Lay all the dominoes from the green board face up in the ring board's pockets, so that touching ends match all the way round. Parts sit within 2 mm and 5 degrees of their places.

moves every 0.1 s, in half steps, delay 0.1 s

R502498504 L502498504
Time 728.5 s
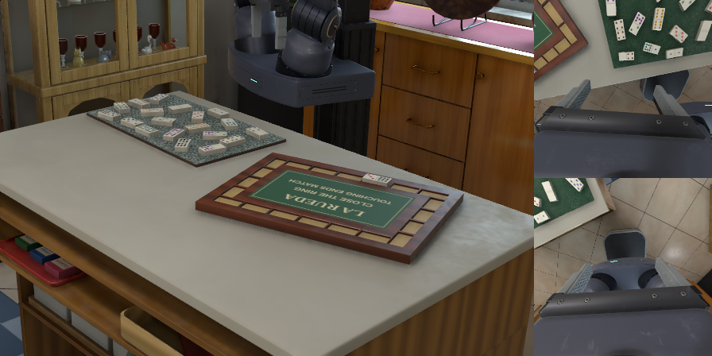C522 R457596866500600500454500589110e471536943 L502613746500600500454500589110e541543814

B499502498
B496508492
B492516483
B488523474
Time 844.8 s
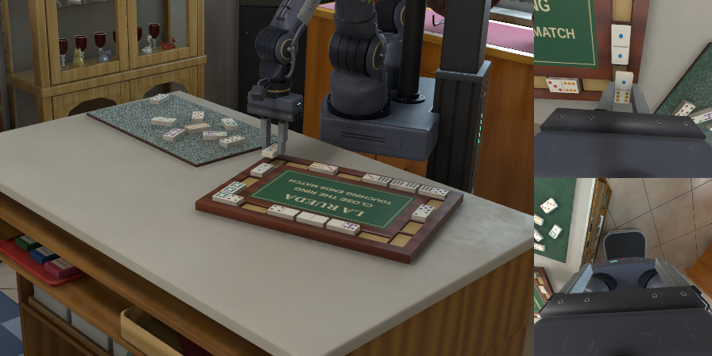C522 R514596828500600500534500594110e580536869 L507661697500600500412500548027e543541729

L504502498
hold
hold
hold
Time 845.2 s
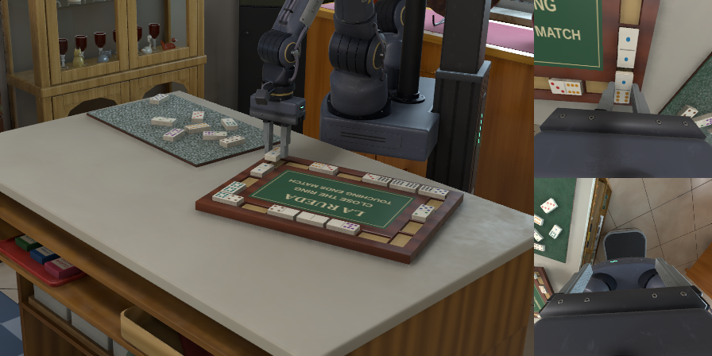C522 R514596828500600500534500594110e580536869 L508662696500600501412500547027e542541728

hold
hold
L502498504
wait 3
L503508501
L503518501
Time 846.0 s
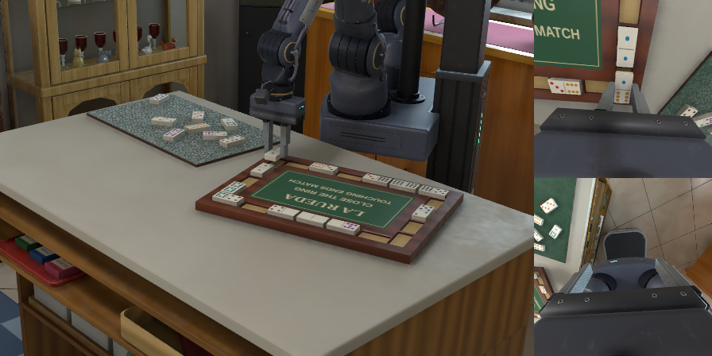C522 R514596828500600500534500594110e580536869 L508662697500600500412500547027e542541728

L503520501
L503514501
L500508500
L501504502
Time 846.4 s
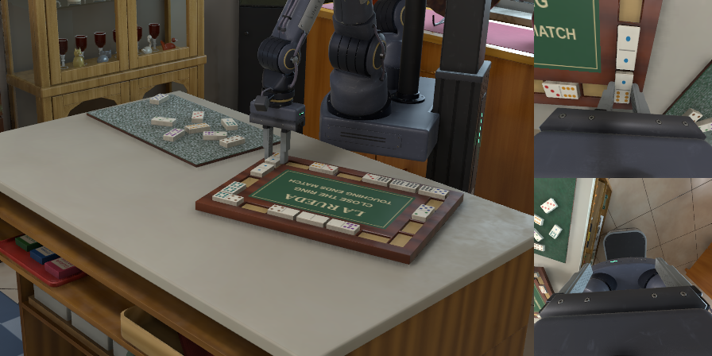C522 R514596828500600500534500594110e580536869 L508666696500600501412500547027e541543726

L503502501
hold
hold
L503500501500498500510
hold
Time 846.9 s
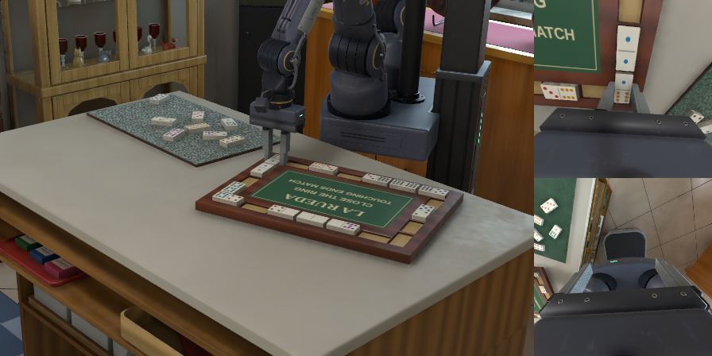C522 R514596828500600500534500594110e580536869 L508667696500600500412500547027e540543725

L503498501
hold
hold
hold
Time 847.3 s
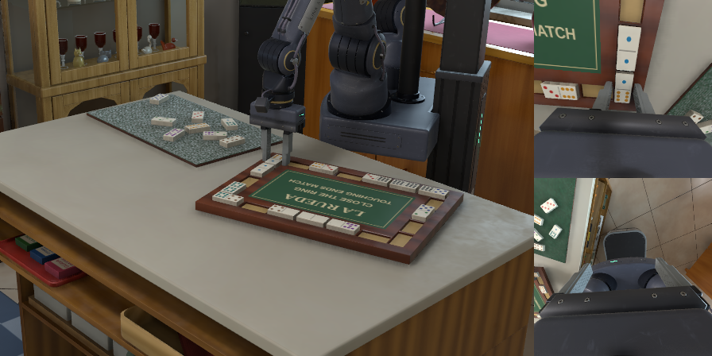C522 R514596828500600500534500594110e580536869 L509667696500600500411500546037e540543726

L501498502
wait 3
L503484501
L501470502
L496466509
